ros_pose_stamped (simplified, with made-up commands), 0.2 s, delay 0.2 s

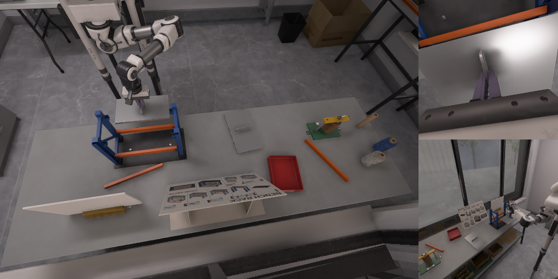R 612 131 170, 4 0 -100, -4 -100 0, 4. Base. Camera 1233 310 981, -42 13 -90, 20 98 5
pose: {position: {x: 0.6116, y: 0.1314, z: 0.1705}, orientation: {x: -1.000, y: 0.021, z: -0.019, w: 0.000}}
gripper: {position: 0.0040}
base: {forward: 0.0000, left: 0.0000, turn_left: 0.000}

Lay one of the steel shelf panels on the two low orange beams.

pose: {position: {x: 0.7002, y: 0.1318, z: 0.1629}, orientation: {x: -0.999, y: 0.017, z: -0.030, w: 0.000}}
gripper: {position: 0.0002}
base: {forward: 0.0000, left: -0.0002, turn_left: 0.000}
